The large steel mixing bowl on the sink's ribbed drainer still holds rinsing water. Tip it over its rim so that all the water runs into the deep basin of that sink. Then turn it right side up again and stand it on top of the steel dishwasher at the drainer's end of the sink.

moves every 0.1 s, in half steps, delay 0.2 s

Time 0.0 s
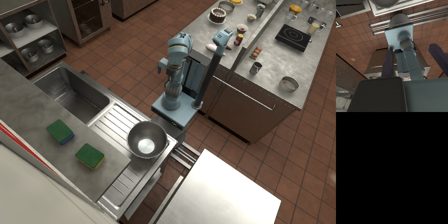C556 R525688419500600500418500557072e543682484

hold
B500495500
B500484500
B500469500
B500456500
B500449500
B499447500
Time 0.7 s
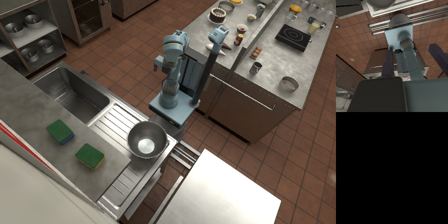C556 R516688426500600500418500557072e533682491

B499451500
B500459500
B500472499
B500487500
hold
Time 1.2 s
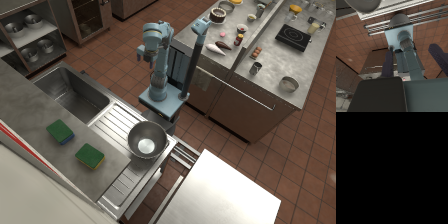C556 R495688441501600500418501557072e513682505

hold
hold
hold
hold
R500512494500502500500
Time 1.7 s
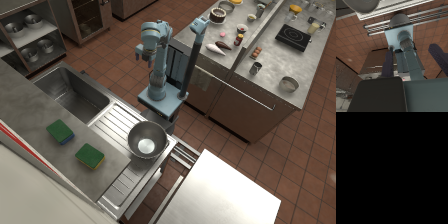C556 R495688440500600500418500557072e513682505

R498528487499506499500
R496550478497510497500
R493568469496512496500
R493582463494516495500
R493592458493518496500
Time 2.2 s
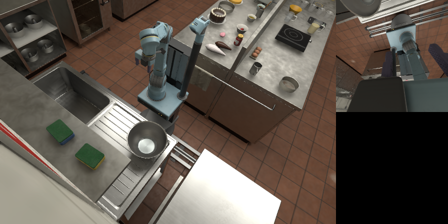C556 R495696437502600499421502561072e514682507

R493594458493518496500
R493594458494518495500
R491594456494518495500
R491596456493520496500
R491594459494520497500
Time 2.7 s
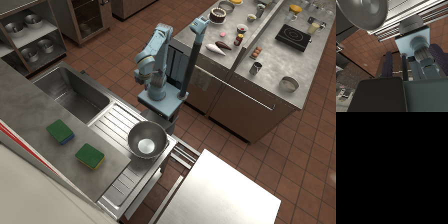C556 R493721425506600492433510573072e514682506

R493594461494518497500
R491598459494518495500
R491598462494518495500
R493596463494518497500
R491596465494516497500
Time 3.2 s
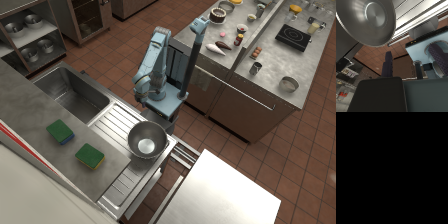C556 R490748414509599485448517584072e511682498

R493592469496512496500
R493586472497508497500
R495564479
R497542489
R498520496
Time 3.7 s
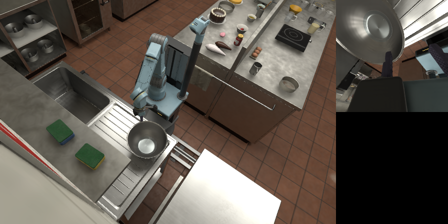C556 R489773405510598481459522589072e506685485

hold
hold
hold
R500510500
R500522500
R499542499
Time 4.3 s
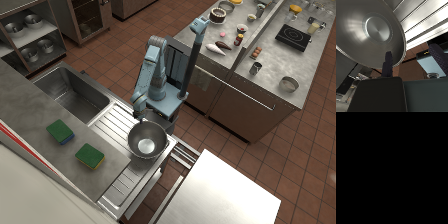C556 R488777404510598480459522588072e505686481

R499556499
R500562500
R499558501
R497550506
R496538507
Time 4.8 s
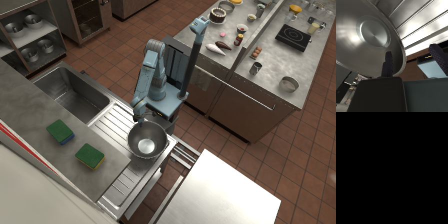C556 R488790404510598481458522588072e501688472

R497526506
R499516504
R499508501
R500502500
hold
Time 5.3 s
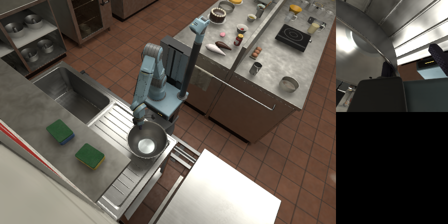C556 R488798405510598480458522588072e500690469

hold
R500500500500500500460
R500500500500500500460
R500500500500500500460
R500500500500500500460
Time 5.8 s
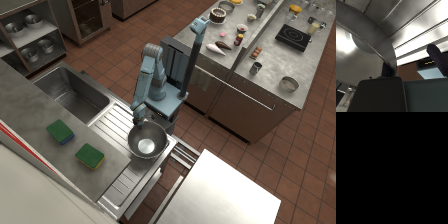C556 R488798405510598480459522588063e499690469

R500500500500500500460
R500500500500500500471
hold
hold
R500496500
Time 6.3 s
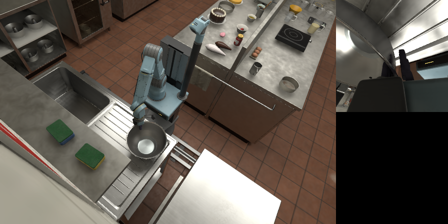C556 R488799405509598481458521588014e500690469

R497490503
R490480507
R482464511
R471452520
R453446536497502500500
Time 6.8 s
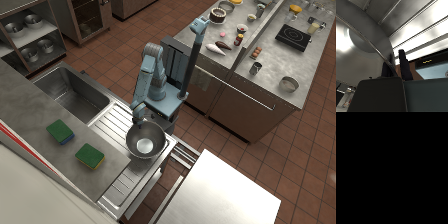C556 R486796406509598482458520589013e500690470

R438450549
R426460557497500500500
R420470560500500500500
R418476560
R416480562500502500500
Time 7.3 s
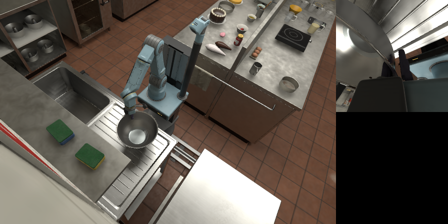C556 R468784420508598484458518589013e500686483

R416484564501502501500
R419488564500500503500
R418490563500500503500
R418492563
R418494563500500500500
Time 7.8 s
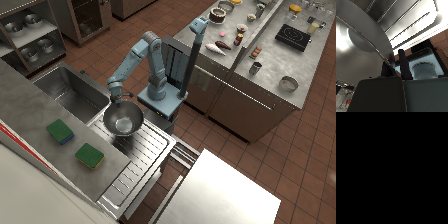C556 R445780437506599488457514589013e495685487

R419494561501500501500
R418494563501500501500
R419496561500502500500
R418496563501502501500
R419496561501500501500
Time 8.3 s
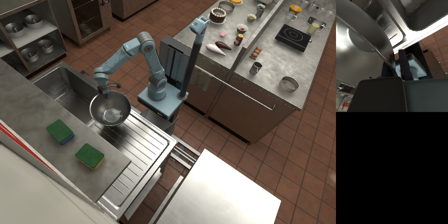C556 R425779453505599491456510589013e487687487

R418496563501500501500
R418496563
R419494561500500503500
R425494558500500503500
R436496549500500500500
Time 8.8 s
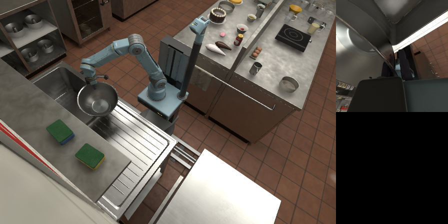C556 R402779470503600495456506590013e473692486

R448496539500500500500
R464496527
R479498516
R492496506
R499496501
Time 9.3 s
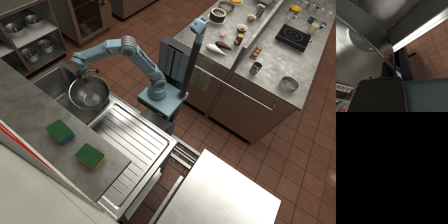C556 R386778482502600497456503590013e461698488

R501496499496500499500
hold
R500496500
R492494506499500499500
R481490512501500501500
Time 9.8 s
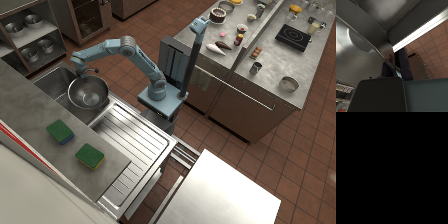C556 R386778482502600497456503590013e461698488

R464484521509500505500
R450478530514498508500
R434474537520498510500
R421470544526498513500
R418468542527496514500
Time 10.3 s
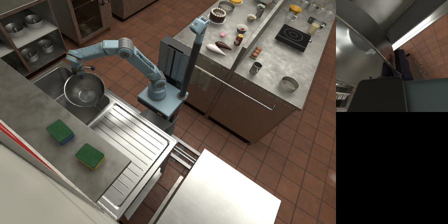C556 R376775488496600508455491589013e457701487

R419466537527496514500
R426466530529496516500
R441468519529496516500
R461466504529498516500
R477466492526498516500
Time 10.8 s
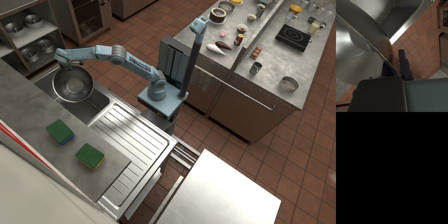C556 R355767498480591537457458580013e446711482

R492466482523498513500
R503466476522498512500
R510470468522500512500
R518470462522500512500
R522472461522500512500
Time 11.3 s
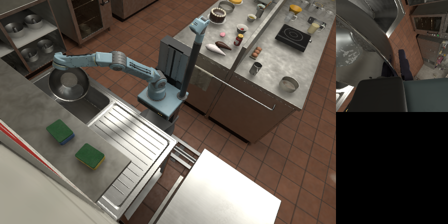C556 R351758495467574559464433565013e448714472

R524474459522500512500
R525478455523500513500
R526482454525500512500
R526484454523500510500
R526486451522500512500
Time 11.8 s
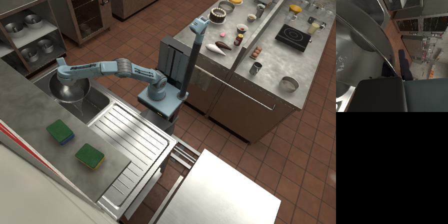C556 R357752484459553574475415546013e457714458

R528490449523500513500
R530494446526500513500e534534433
R532498442527500514500e535542429
R534500439529500516500e534546433
R536506438530500517500e533550438
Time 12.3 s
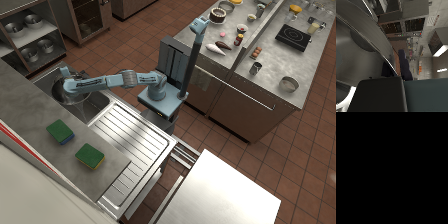C556 R365749468453525585488403522013e468722439

R533510438529500516500e530554441
R525508452522500512500e519546455
R517506470514500508500e513532471
R508504488507500504500e506518484
R503502497506500503500e498506496
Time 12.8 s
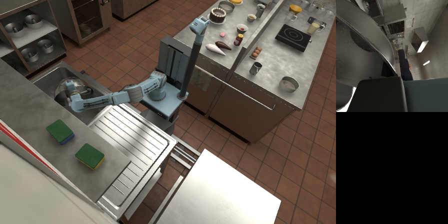C556 R372751455451500587500400500013e475732427

Re497502500
hold
R500498500501500501500
hold
hold
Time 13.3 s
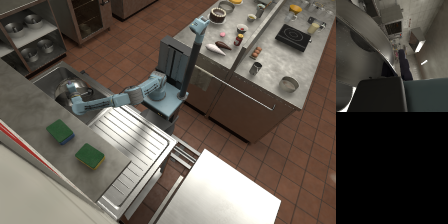C556 R373751454451497587502400497013e476734425

R504496498499500499500
R510492495493502496500
R518488489483502492500
R523484486476502491500
R533478482471502490500
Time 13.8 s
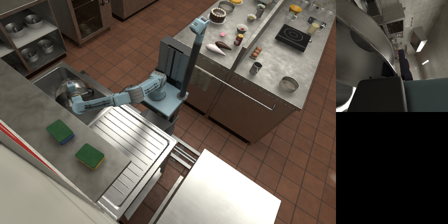C556 R375751453452502588499400502013e476733426

R540476474468502487500
R552474467468502487500
R565474459468502487500
R576472453468502487500
R580470449468502487500
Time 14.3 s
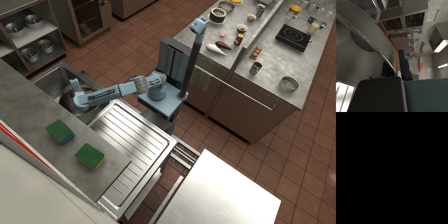C556 R386745446456534583487406531013e482720433

R584470444470502486500
R585472443471502487500
R587472444471502487500
R588472443471504487500
R590472441471504490500
